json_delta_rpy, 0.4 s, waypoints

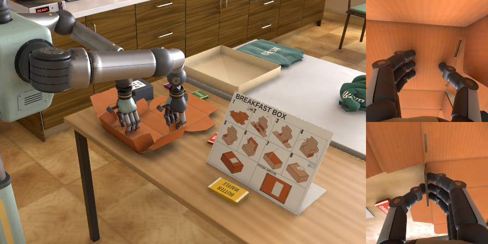R 649 -117 63, 5 6 -100, 3 100 6, 0, tips 0 -8 145, 23 8 146, 0 8 146, -23 8 146. L 531 76 20, 0 0 -100, 5 100 0, 45, tips 0 32 145, 23 -30 146, 0 -31 146, -23 -30 146. Base. Camera -434 -1274 1011, 60 62 -51, 72 -70 0

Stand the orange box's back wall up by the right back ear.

{"right": {"position": {"x": -30.4, "y": 3.4, "z": 8.5}, "rotation": {"roll": -0.4, "pitch": -11.2, "yaw": 0.2}, "thumb": {"thumb_x": 0.0, "thumb_y": 12.0, "thumb_z": -5.8}, "index": {"index_x": 0.0, "index_y": -6.1, "index_z": -2.6}, "middle": {"middle_x": 0.0, "middle_y": -5.9, "middle_z": -2.5}, "ring": {"ring_x": 0.0, "ring_y": -6.1, "ring_z": -2.4}}, "left": {"position": {"x": -0.4, "y": 1.0, "z": -11.1}, "rotation": {"roll": 1.6, "pitch": 0.0, "yaw": 0.4}, "grip": 0.39, "thumb": {"thumb_x": 0.0, "thumb_y": -0.3, "thumb_z": 0.0}, "index": {"index_x": 0.0, "index_y": -5.6, "index_z": 2.1}, "middle": {"middle_x": 0.0, "middle_y": -3.6, "middle_z": 1.4}, "ring": {"ring_x": 0.0, "ring_y": -4.8, "ring_z": 2.2}}}
